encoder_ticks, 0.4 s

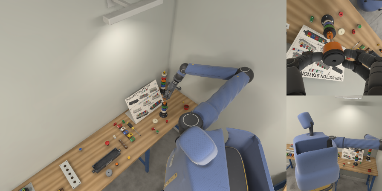R joints 80 132 -96 117 -55 12 -8, 246 -799 1110, 38 13 -91, 5 99 16, 48, tips 0 -39 163, 15 32 160, -15 31 159. Torso joints 893. Base. Camera 220 346 2386, 14 -65 -75, -98 -19 -1
2960,3548,957,3384,1422,2190,1957,48,0,-39,163,15,32,160,-15,31,159,893,0,0,2048

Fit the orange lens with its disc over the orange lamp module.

2985,3533,889,3365,1456,2163,1935,33,0,-32,161,15,28,159,-15,27,158,893,0,0,2048
